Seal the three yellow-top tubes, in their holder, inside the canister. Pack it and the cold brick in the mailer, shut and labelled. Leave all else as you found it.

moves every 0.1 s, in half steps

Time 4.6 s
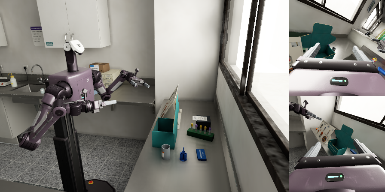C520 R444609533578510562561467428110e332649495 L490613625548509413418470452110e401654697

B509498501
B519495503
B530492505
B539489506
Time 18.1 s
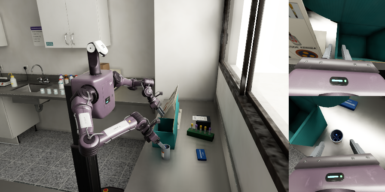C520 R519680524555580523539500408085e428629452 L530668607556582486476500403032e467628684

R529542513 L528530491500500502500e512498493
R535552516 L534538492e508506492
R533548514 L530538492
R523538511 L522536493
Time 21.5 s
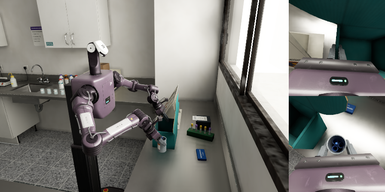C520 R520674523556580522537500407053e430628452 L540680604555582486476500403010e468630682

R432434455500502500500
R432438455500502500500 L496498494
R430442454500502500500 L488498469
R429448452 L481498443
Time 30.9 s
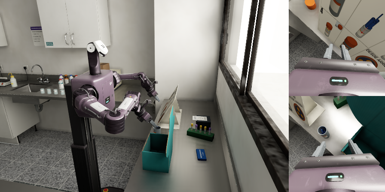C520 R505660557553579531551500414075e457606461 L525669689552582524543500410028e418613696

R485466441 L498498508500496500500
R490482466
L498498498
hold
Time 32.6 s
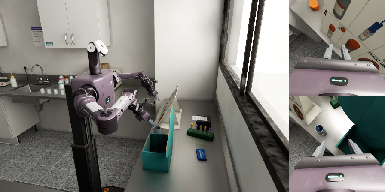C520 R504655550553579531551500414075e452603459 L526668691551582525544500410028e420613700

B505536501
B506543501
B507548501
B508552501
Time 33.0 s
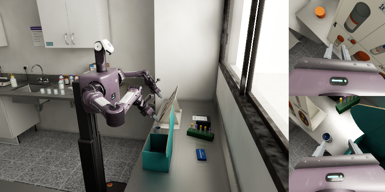C520 R512655569552579531551500414075e459603476 L533668710551582525545500410028e427613717

B508554501
B508554501
B508554501
B508552501
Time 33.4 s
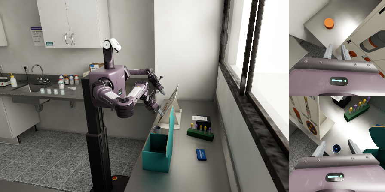C520 R522655592552579531551500414075e469603498 L542669733551582525545500411028e436613739

B507548500
B506542500
B505535501
B504527501
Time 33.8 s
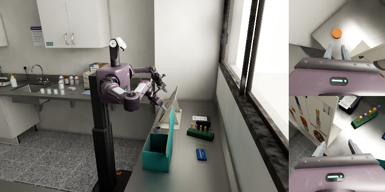C520 R528655609552580531552499414075e475603516 L549669750551582525545500411028e443613757

B503518500
B501509500
hold
hold
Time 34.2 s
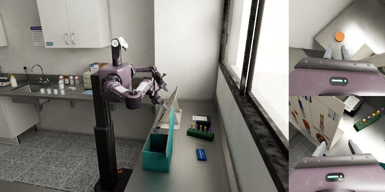C520 R531655615552579531552500414075e477603521 L551669756551582525545500411028e445613762

hold
hold
hold
hold
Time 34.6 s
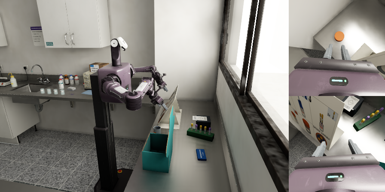C520 R531655615552579531552500414075e478603521 L551668756551582526545500411028e445613762

hold
hold
R500498492500500500460
R519498471498506502460
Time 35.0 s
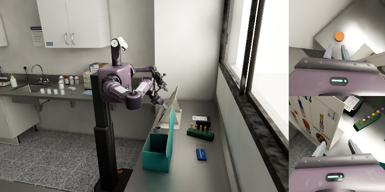C520 R531655614552580531552500414075e478603521 L551668756551582525545500411028e445613762

R544500448498512502460
R567500437496516502500
R581500436496520504465
R590504446496520504500
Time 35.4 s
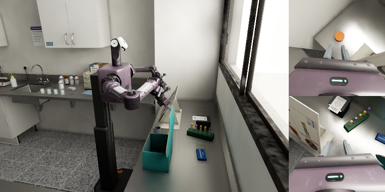C520 R545655602553582523541499409035e476603520 L551668756551582525545500411028e445613762

R592514458498522504500
R593528470498524502500
R591542478500524500500
R584558490502526500500
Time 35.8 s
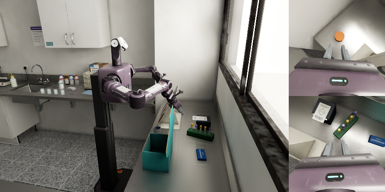C520 R566661595554583513525499403028e484605526 L551668756551582525545500411028e444613762

R572568499502528498500e542524548
R554564508502526498500
R535550513502522496500
R514528509
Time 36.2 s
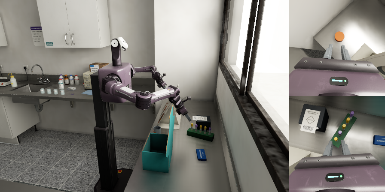C520 R579675596556583504507500400028e492610536 L551668756551582525545500411028e444613762

R500508504500504498500
hold
hold
R512520499
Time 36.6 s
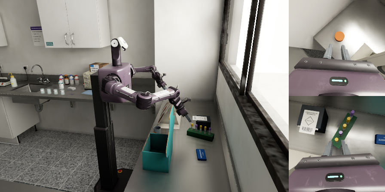C520 R580676597557582503505500400028e492610537 L551668756551582525545500411028e444613762

R526540503
R524540505
R518526501
R506512500
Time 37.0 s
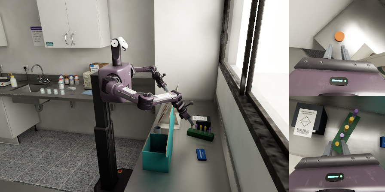C520 R585684598556583503505500400028e494613541 L551669756551582525545500411028e444613762

hold
hold
R498498498500500500472
hold
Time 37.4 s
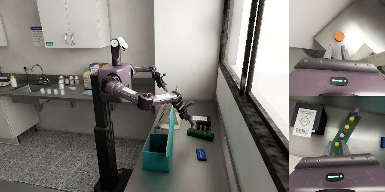C520 R585684598557582503505500400028e494614541 L551668756551582525545500411028e444613762

hold
hold
hold
hold
hold
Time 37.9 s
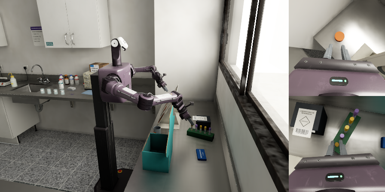C520 R585684598556583503505500400014e494614541 L551668756551582525545500411028e444613762

hold
R498470498
R498438498
R496422498500498500500
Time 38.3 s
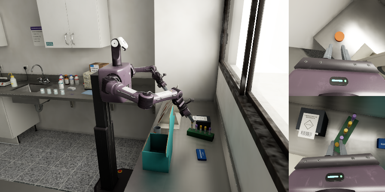C520 R585676598557582503505500400014e495611541 L551668756551582525545500411028e444613762

R488424497500496500500
R464430492500486500500
R437438487500474500500
R417446482500468500500
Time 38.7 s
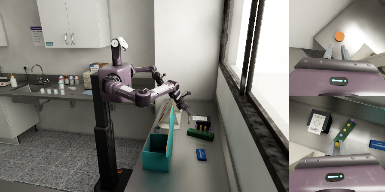C520 R576662596556582510519500402014e490605533 L551669756551582525545500411028e444613762

R407454480500466502500
R401460478500466502500
R399468476500464502500
R399478474502464500500
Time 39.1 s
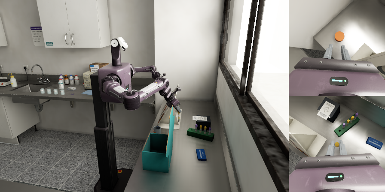C520 R555653591551582524543500410014e475602519 L551668756551582525545500411028e444613762

R399486470502464500500
R398496464500462502500
R398506462500462502500
R400514460500462500500
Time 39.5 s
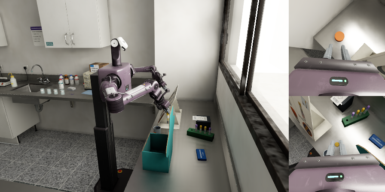C520 R534653584543583537566500425014e453602508 L551668756551582525545500411028e444613762

R402518460500464500500
R417516468502470502500
R435512475502478502500
R463506486500488500500
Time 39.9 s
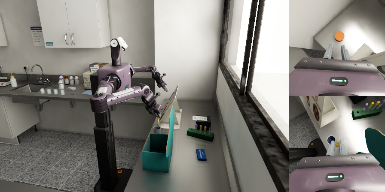C520 R518656577534582545580500439014e432599505 L551668756551582525545500411028e445613762

hold
hold
R500500500
hold
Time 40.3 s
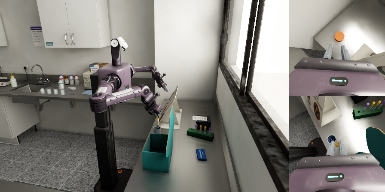C520 R518656577534583545580500440014e431599506 L551668756551582525545500411028e445613762

hold
R494500498
hold
hold
hold
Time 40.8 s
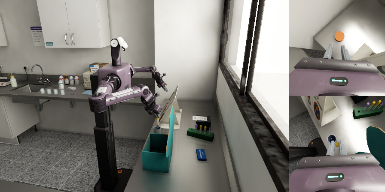C520 R517657577534582545580500440014e431599506 L551668756551582525545500411028e445613762

R501504532
R503508564
R505516576e570512505
R505524570
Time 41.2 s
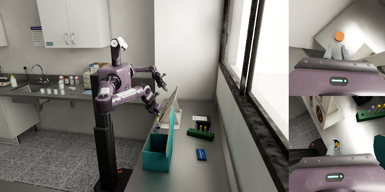C520 R518659588534583545580500440014e440601506 L551668756551582526545500411028e445613762

R502540544
R497556514
R494552498
R496542494
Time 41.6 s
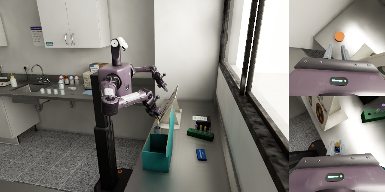C520 R519669594534583545580500440014e445605507 L551668756551582525545500411028e445613762

R498538496
R498538500
R498542500
R498540500500500500510
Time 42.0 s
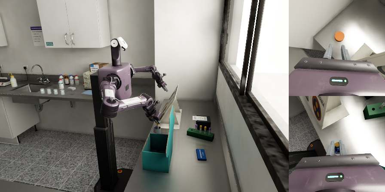C520 R519678594534583545580500440014e445609508 L551668756551582525545500411028e445613762

R498524498
R496508498
hold
hold
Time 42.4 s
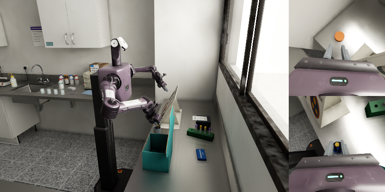C520 R519682594534583545580500440024e446610508 L551668756551582525545500411028e445613762

hold
hold
hold
hold
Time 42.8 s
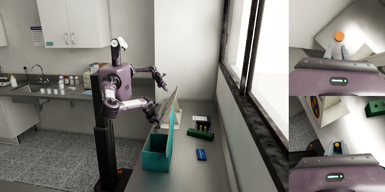C520 R519682594534583545580500440024e446610508 L551668756551582525545500411028e445613762

hold
R506470500500504500504
R518440503498510500500
R540436510498520500500
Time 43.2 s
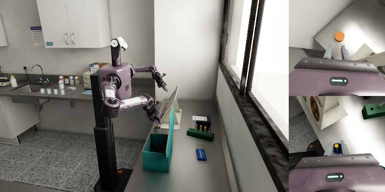C520 R521675594535583543578500437024e447608508 L551668756551582526545500411028e445613762

R565446515496530500500
R581452515494534500500e593490528
R587454514496536498500e594484536
R588460508496536498500
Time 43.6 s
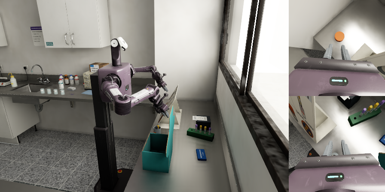C520 R538665597545584531560498420028e465606514 L551668756551582526545500411028e445613762

R588468504496536498500
R590480496498536498500
R592494490500534498500
R591508482502534498500
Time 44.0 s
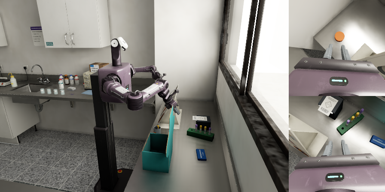C520 R555660597551584518540496408028e481605524 L551668756551582525545500411028e444613762

R589520478502536496500
R587534474504536496500
R585542472504534496500
R581548474504534496500
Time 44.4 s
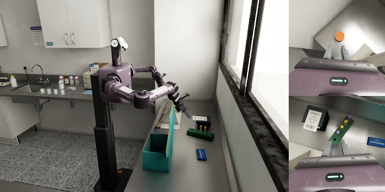C520 R578667592556583504511498401028e490608533 L551668756551582525545500411028e444613762

R577548479504534496500
R563542485502528496500
R546530492502522496500
R524516495
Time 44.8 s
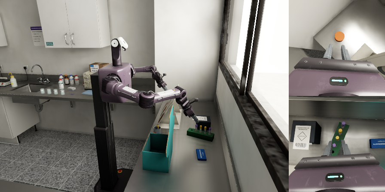C520 R593676590557582494489500401028e496611544 L551668756551582525545500411028e444613762

R504504496500504498500
hold
hold
R512520493
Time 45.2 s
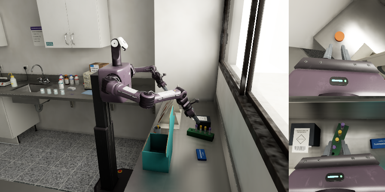C520 R594676589558581493487500401028e497612544 L551668756551582526545500411028e444613762

R526538493
R524540495
R518526495
R506512496
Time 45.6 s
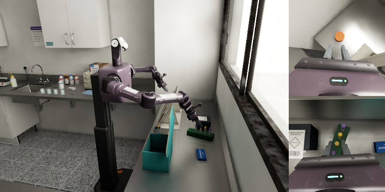C520 R600684588558581493487500401028e498614549 L551669756551582525545500411028e444613762

R498502498
hold
R496498498500500500472
hold
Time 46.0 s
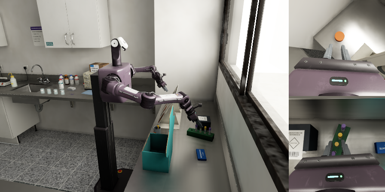C520 R599684588558581493488500401028e498614549 L551668756551582525545500411028e444613762

hold
R498498498
hold
hold
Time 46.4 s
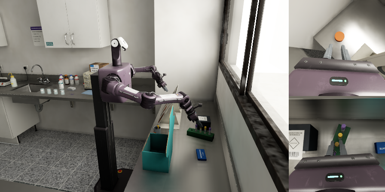C520 R600685588558581493488500401014e498614549 L551668756551582525545500411028e444613762

hold
hold
R498470498
R498438498
R496422496
